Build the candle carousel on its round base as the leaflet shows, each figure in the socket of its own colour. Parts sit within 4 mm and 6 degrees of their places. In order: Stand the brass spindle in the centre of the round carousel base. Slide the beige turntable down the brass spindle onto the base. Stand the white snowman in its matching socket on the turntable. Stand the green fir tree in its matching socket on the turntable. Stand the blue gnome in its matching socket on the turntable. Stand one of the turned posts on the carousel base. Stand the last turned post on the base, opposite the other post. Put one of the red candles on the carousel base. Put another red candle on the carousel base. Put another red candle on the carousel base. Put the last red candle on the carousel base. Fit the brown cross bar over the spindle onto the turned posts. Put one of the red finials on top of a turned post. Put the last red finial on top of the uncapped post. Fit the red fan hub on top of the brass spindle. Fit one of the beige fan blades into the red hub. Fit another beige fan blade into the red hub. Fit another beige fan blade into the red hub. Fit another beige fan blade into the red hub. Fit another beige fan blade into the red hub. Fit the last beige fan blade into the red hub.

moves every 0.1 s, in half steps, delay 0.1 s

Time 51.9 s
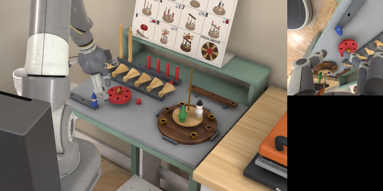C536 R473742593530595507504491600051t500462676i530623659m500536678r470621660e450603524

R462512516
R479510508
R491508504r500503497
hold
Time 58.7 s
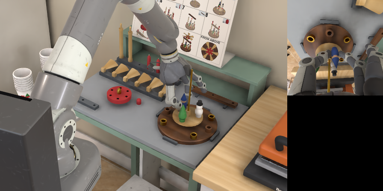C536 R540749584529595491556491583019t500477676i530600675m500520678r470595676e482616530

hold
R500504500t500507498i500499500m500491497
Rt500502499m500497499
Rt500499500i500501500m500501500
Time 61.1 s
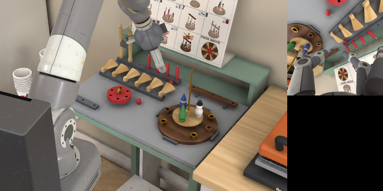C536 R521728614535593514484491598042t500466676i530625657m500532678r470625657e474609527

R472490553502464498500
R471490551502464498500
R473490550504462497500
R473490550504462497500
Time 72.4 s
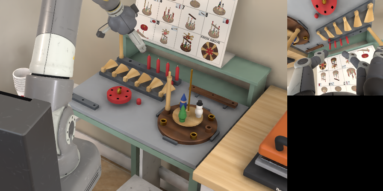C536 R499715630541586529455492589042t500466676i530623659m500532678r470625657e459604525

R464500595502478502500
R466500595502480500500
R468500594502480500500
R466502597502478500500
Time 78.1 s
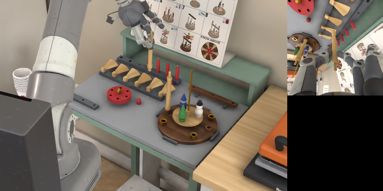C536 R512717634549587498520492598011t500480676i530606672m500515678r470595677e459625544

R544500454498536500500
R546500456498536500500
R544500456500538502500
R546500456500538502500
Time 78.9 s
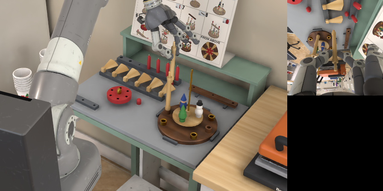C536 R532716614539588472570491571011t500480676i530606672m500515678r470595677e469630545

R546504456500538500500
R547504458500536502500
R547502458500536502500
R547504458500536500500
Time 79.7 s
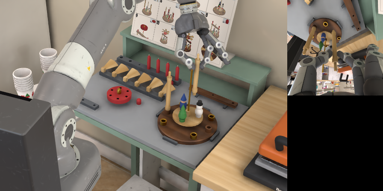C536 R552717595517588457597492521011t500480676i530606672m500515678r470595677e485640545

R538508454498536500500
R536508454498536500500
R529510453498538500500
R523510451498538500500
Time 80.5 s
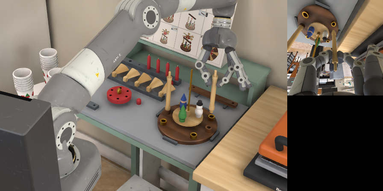C536 R564720574490588453593492465011t500480676i530606672m500515678r470595677e501646539

R493514465498524500500
R493514473498518502500
R496514480498512502500
R498512490498506500500
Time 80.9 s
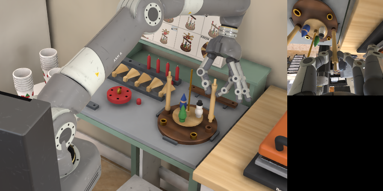C536 R563723566481587454586492450011t500480676i530606672m500515678r470595677e502643536

R499508494
R498504498500500500500
hold
hold
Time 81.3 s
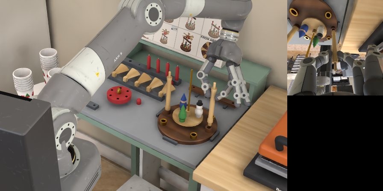C536 R563724564479586454584492446011t500480676i530606672m500515678r470595677e503643536

hold
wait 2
R498506498t500510496m500487495
R495510497502500498500
R496512499
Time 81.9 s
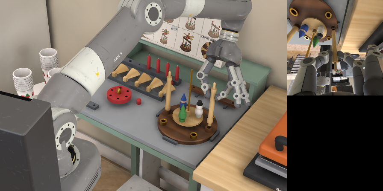C536 R563725564479587455584492446011t500480676i530606672m500515678r470595677e503642536

R498512498
R502512500
R502512500
R500514500
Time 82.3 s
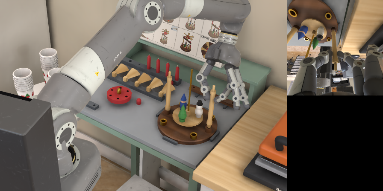C536 R563727564480587455584492446011t500480675i530606672m500515678r470595677e502642536

R498516500
R498514500
R500510500
R500506498
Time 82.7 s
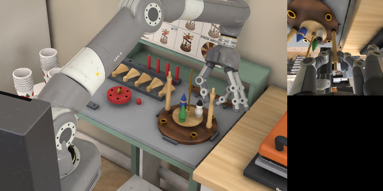C536 R562730564480587455584492446011t500480675i530606672m500515678r470595677e502643536

hold
R500502500
hold
Rt500507497m500490496
R500504500t500503499i500501500m500497499
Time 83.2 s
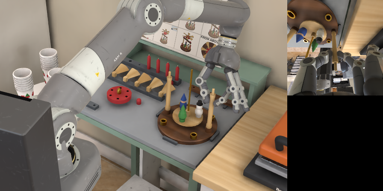C536 R562730564480587455584492446011t500480675i530606672m500515678r470595677e502643536

Rt500499500m500501500
Rt500498500m500502500
Rt500496500i500500501m500503500
R500490498t500495500m500504500
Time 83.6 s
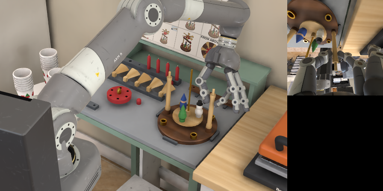C536 R562730564480587455584492446015t500479676i530606671m500517678r470595677e502643536

R500476498t500488500i500509494m500513500r500515492
R500458500t500490500r500522487
R498452502i500514489r500522486
R500464508500496500500r500515489
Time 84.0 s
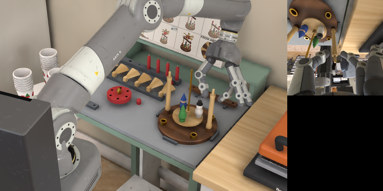C536 R563725564480587455584492446034t500470676i530612667m500527678r470607670e502641536

R501482516500488502500i500509492r500510492
R504496528498478502500i500508493
R504502538498470500500i500508493r500504497
R502504542500462500500i500505496
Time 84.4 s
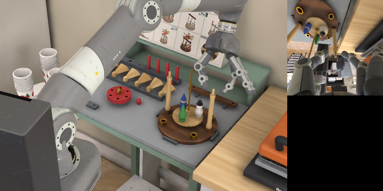C536 R563719569485587453590492457040t500467676i530621661m500531678r470623658e501641536

R500504543500458500500i500503497r500501499
R498504541500458498500
R492506540502458500500
R491504536502456500500
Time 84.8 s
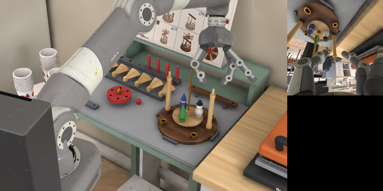C536 R563720578500587450599492487040t500467676i530624657m500531678r470624657e498645541

R488506531502456498500
R486506529502458498500
R483504528502458500500
R485506526502458500500
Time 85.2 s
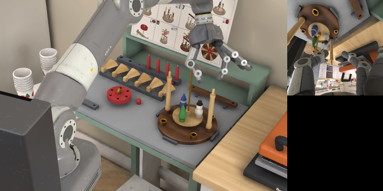C536 R561721585517587454598492520041t500467676i530625657m500531678r470625657e490639542

R485506526502458500500e473456489
R482506524502456500500
R482506522502456500500
R482506522502458500500
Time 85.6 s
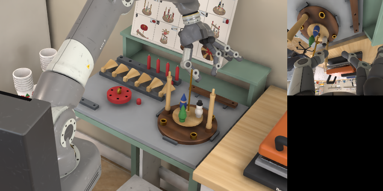C536 R558722591530588463585492551041t500467676i530625657m500531678r470625657e484631541

R482506522502458500500
R482508520502458500500
R482508520502458502500
R482508522500458502500
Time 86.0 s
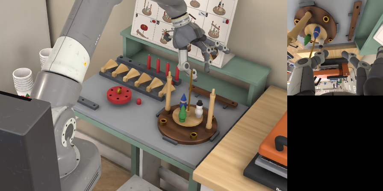C536 R554723596541588475564492576041t500467676i530625657m500531678r470625657e479623537

R484508522500458500500
R484510522502458502500
R486508521502458502500
R486508521502456502500
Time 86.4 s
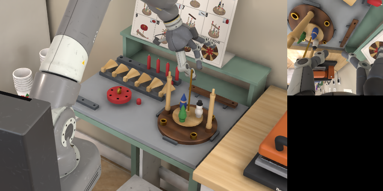C536 R550725601545589490536492593041t500467676i530625657m500531678r470625657e477617533

R486510523500456502500
R486510523500458502500
R489510525502458502500
R491512524502458502500
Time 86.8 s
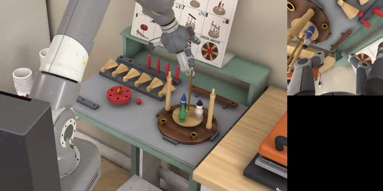C536 R547726607545589506503492600041t500467676i530625657m500531678r470625657e477613529

R491512524500458502500
R491512526500458502500
R489512529500458502500
R491512528500458502500
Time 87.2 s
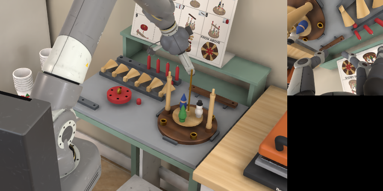C536 R545729613540589520471492595041t500467676i530625657m500531678r470625657e482612526

R493512528500458502500
R493512528500458502500
R494514530500458502500
R494516530500456502500
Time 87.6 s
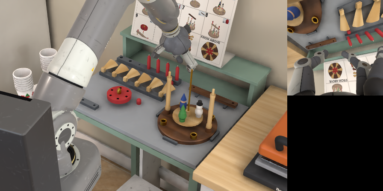C536 R543731620531590531442492581041t500467676i530625657m500531678r470625657e490614523

R494516530500456502500
R496514529500458502500
R496516531500458502500
R496516531500458502500
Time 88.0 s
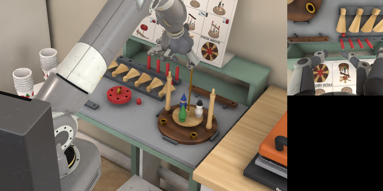C536 R541734627519590538418493557041t500467676i530625657m500531678r470625657e501620520

R496518531500458502500
R494518532500456502500
R494520532500458502500
R497520527500462502500
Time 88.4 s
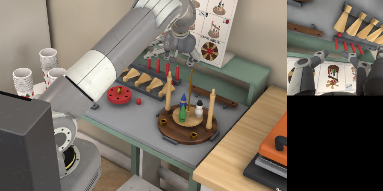C536 R539737634504591541404492528041t500467676i530625657m500531678r470625657e512631519

R496522523500468502500
R497520517500478500500
R498516509500488500500
R499510504
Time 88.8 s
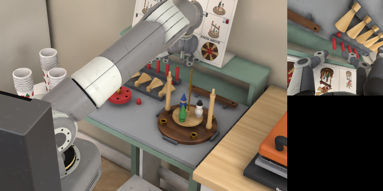C536 R539741638495591541401491508041t500467676i530625657m500531678r470625657e518642521

hold
hold
hold
hold
R500514500t500504500m500495500
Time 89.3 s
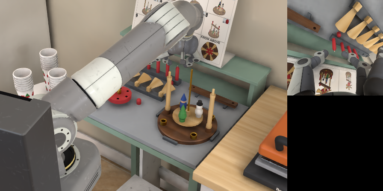C536 R538742638494591541401491506041t500467676i530625657m500531678r470625657e518644522

R498526502
R498534502t500504500m500495500
R500534500t500504500m500495500
R500526498t500504500m500495500
